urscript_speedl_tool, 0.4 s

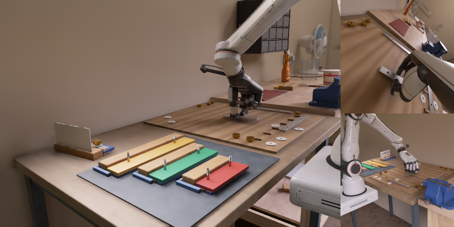R 269 301 1108, 0 100 -1, 68 1 74, 6, tips 25 46 155, 25 84 157, 9 63 93, -14 59 83, -31 58 75. Camera 317, -1 24 97, 100 4 0

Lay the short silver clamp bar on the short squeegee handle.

speedl(in_tool([-0.002, -0.007, -0.126, 0.00, 0.00, -0.02]), a=5)
rq_move(255)
set_thumb([0.000, 0.005, -0.002])
set_index([0.003, -0.006, -0.002])
set_middle([0.000, 0.002, -0.008])
set_ring([-0.002, 0.006, -0.008])
set_little([0.002, 0.002, -0.004])
